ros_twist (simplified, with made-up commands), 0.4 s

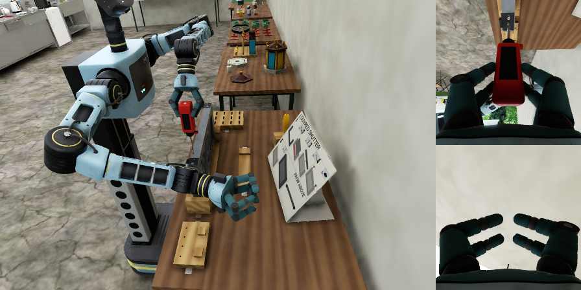R 572 -537 389, 94 -34 0, 34 94 0, 13, tips 19 -15 109, 19 15 109, -19 15 109, -19 -15 109. L 327 -194 448, -1 -53 -85, 100 -3 1, 35, tips 18 26 131, 19 -26 130, -19 -25 130, -19 26 130. Base. Camera 548 -986 892, -12 80 -59, 99 10 -8

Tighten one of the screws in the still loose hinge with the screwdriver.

right_twist: {linear: {x: 0.000, y: -0.001, z: 0.000}, angular: {x: 0.00, y: 0.00, z: 0.00}}
right_gripper: {position: 0.013}
right_thumb: {thumb_x: 0.000, thumb_y: 0.000, thumb_z: 0.000}
right_index: {index_x: 0.000, index_y: 0.000, index_z: 0.000}
right_middle: {middle_x: 0.000, middle_y: 0.000, middle_z: 0.000}
right_ring: {ring_x: 0.000, ring_y: 0.000, ring_z: 0.000}
left_twist: {linear: {x: 0.001, y: 0.002, z: -0.020}, angular: {x: 0.02, y: 0.02, z: 0.00}}
left_gripper: {position: 0.021}
left_thumb: {thumb_x: 0.000, thumb_y: 0.000, thumb_z: 0.000}
left_index: {index_x: 0.000, index_y: 0.000, index_z: 0.000}
left_middle: {middle_x: 0.000, middle_y: 0.000, middle_z: 0.000}
left_ring: {ring_x: 0.000, ring_y: 0.000, ring_z: 0.000}
cmd_vel: {linear: {x: 0.000, y: 0.000}, angular: {z: 0.000}}
